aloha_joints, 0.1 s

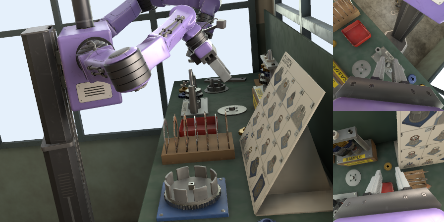R joints 102 81 95 139 39 108 37, 445 -290 1024, 52 -13 -84, -25 -97 -1, 38. L joints 121 26 65 89 115 108 -140, 426 50 1036, -48 -21 -85, -40 92 0, 23. Torso joints 704. Base. Camera 84 -1526 1341, 13 94 -30, 98 -17 -13
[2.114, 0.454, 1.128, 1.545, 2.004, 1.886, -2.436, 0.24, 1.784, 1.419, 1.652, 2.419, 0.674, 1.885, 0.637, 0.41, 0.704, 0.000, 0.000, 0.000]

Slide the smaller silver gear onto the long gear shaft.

[2.107, 0.408, 1.137, 1.574, 1.990, 1.902, -2.517, 0.00, 1.775, 1.648, 1.625, 2.390, 0.735, 1.749, 0.467, 0.41, 0.704, 0.000, 0.000, 0.000]
